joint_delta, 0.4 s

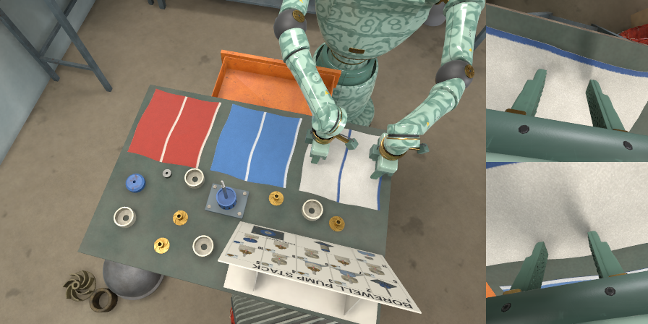R joints 114 5 -117 48 -93 93 -80, 663 -90 848, -1 0 -100, 100 1 -1, 51. L joints 93 5 -61 45 104 -124 -12, 673 98 848, 1 0 -100, 100 0 1, 51. Torso joints 197. Base. Camera 1151 -176 1821, -38 -13 -92, -24 97 -3

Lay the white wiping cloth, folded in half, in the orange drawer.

R487499499494498489502500 L486504498511489512498500 B500500500
